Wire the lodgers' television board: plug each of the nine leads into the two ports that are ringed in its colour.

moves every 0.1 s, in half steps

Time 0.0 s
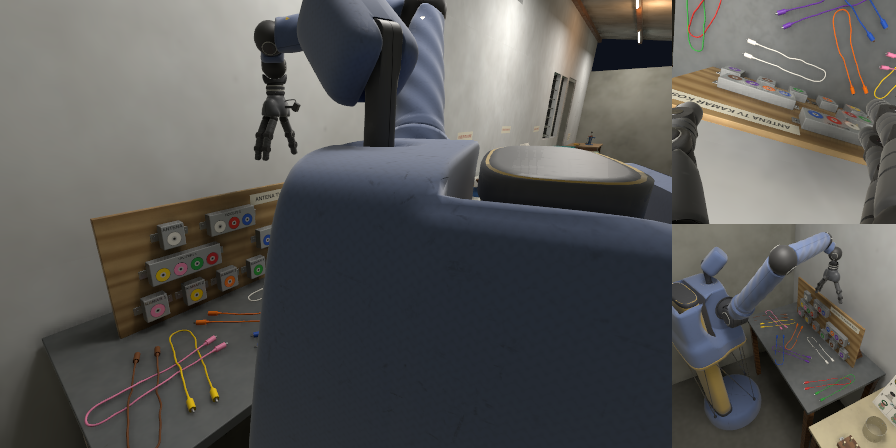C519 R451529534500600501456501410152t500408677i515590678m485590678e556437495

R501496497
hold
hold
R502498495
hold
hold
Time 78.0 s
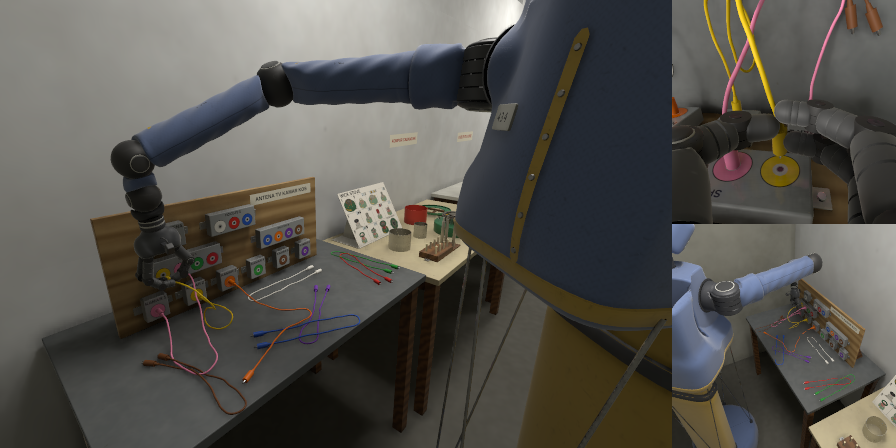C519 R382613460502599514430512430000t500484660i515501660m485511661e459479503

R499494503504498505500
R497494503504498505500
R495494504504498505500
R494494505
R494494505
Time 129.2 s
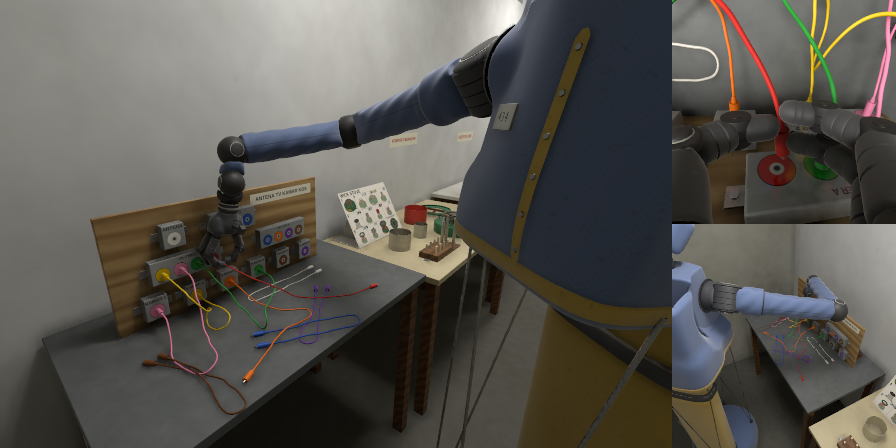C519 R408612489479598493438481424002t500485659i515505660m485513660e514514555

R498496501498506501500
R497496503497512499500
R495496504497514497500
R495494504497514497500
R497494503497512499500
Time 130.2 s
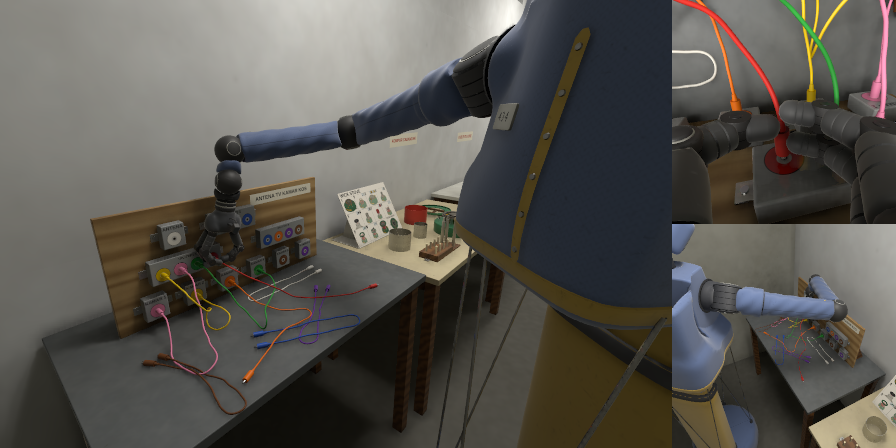C519 R405612492480598492427480434002t500485659i515505660m485513660e513514554

R491496509m500496499
R489496510
R488496512t500504498i500497499m500496498
R487498510t500505497i500497498
Rt500506497i500496497m500495497
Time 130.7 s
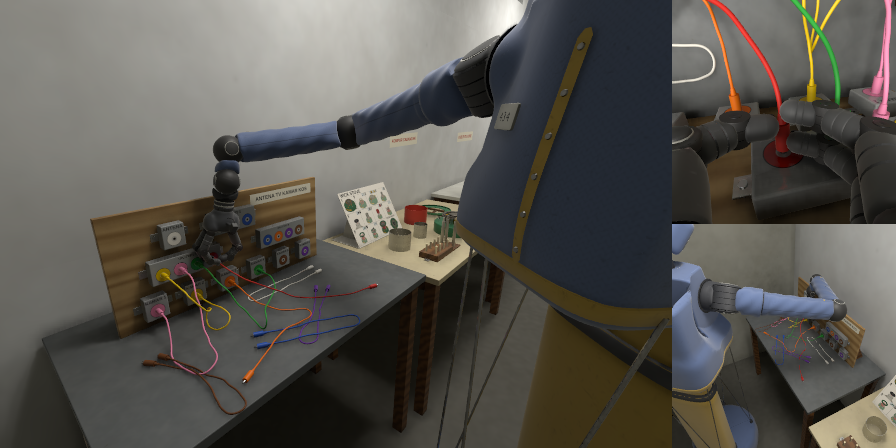C519 R403612493480598492427480434003t500484659i515506661m485514661e512515554

Rm500494497
R503494501t500507496i500494496
R505494497t500508496i500493496
R505494497
Rm500493497
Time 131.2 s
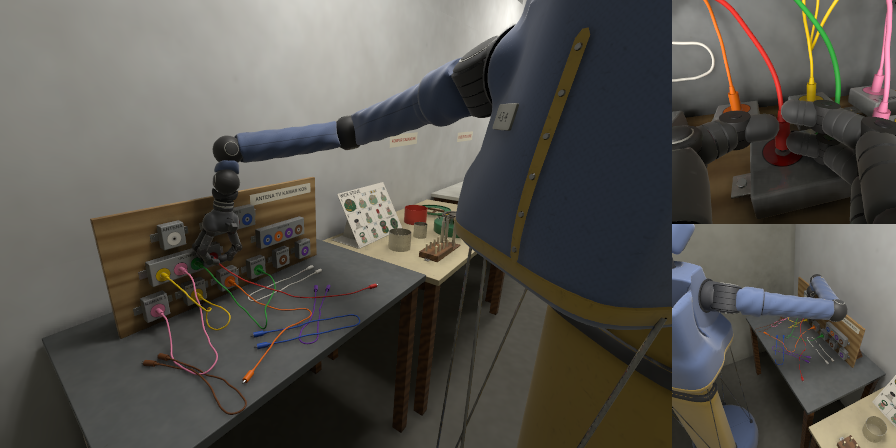C519 R403612494480598492428480434003t500484659i515507661m485513661e513515554

Rt500509495i500492495m500492496
hold
hold
R502496499t500510494i500490494m500491495
R499496503
R494496507t500511494m500490495
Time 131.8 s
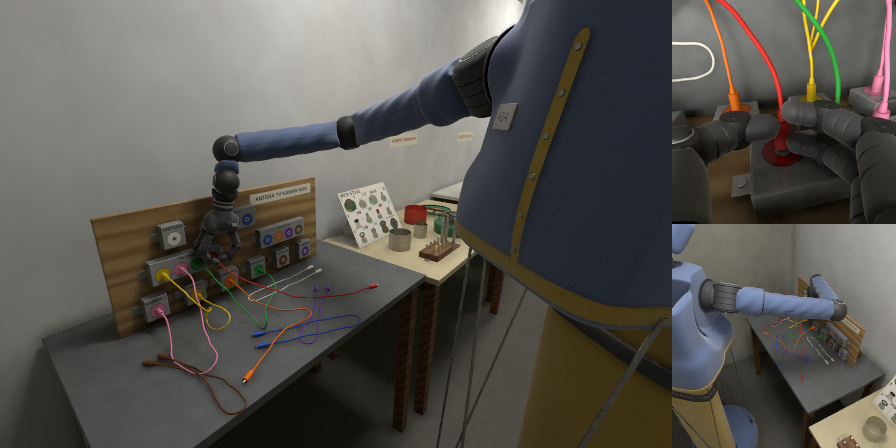C519 R403612493480598492428480434003t500484659i515507661m485513661e513515554

R488496512
R483494516t500512493i500489493
R484494518t500513493i500488493m500490495
R484496518
R486494517t500514492i500487492m500490494
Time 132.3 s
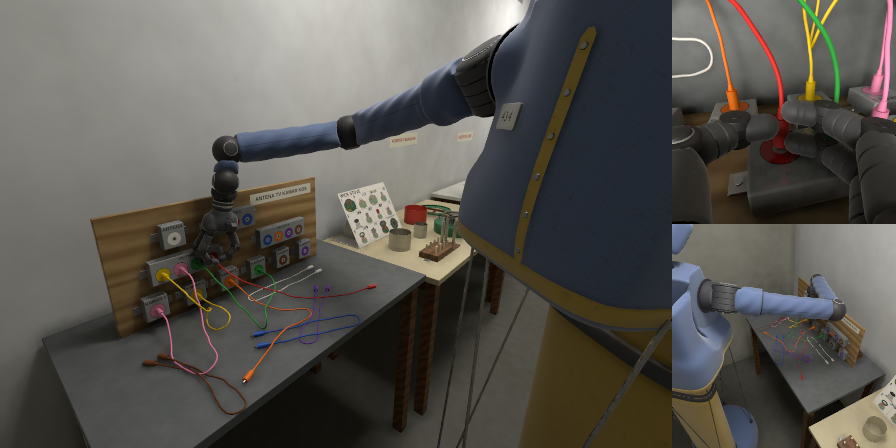C519 R402612494480598492429480433003t500484659i515507662m485512661e512515553

R492494512
R498494505t500515491i500486492m500489494
R500494504
Rt500516490i500485491m500488493
hold
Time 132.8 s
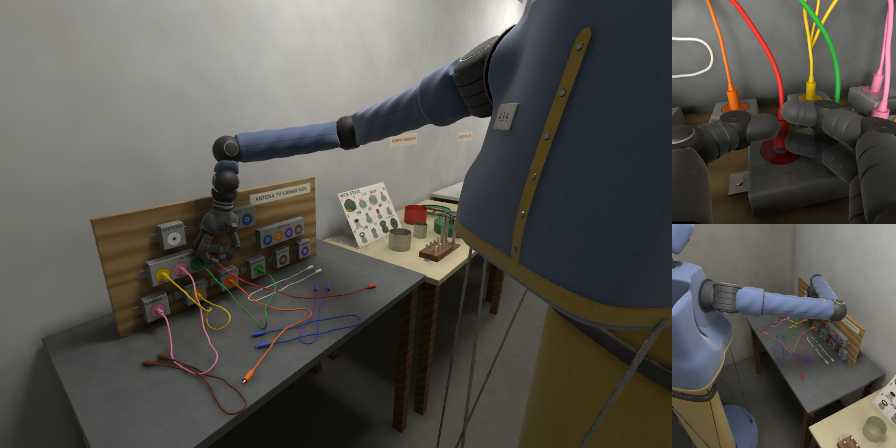C519 R402612494479598493429480433003t500484660i515507662m485512661e512515554

hold
R502496504t500517489i500484490m500486492
R506496499
R510496498t500518488e501494502
R513494494t500519488i500483489m500485491
R512494492
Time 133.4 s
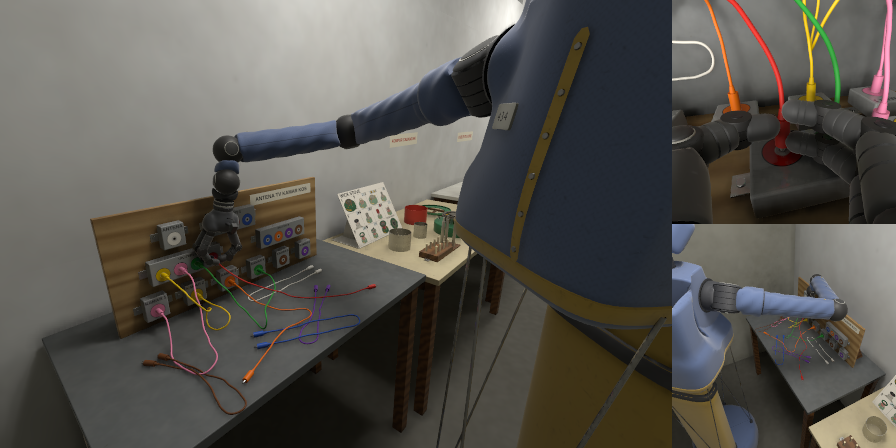C519 R403612493480598493428480434002t500485660i515508662m485512661e513514554

R512496492t500520487i500482488m500484490
hold
hold
Rt500521486i500480488m500484490
hold
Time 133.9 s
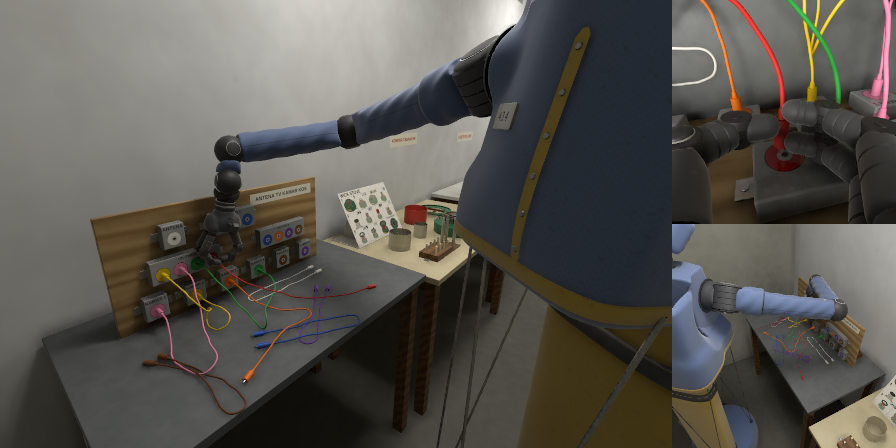C519 R404612493480598493427480434002t500485660i515508662m485511661e513514554

Rt500522485i500480487m500483489
hold
R504494498t500523484i500479486m500482489
R505494497
Rt500524483i500478485m500481488
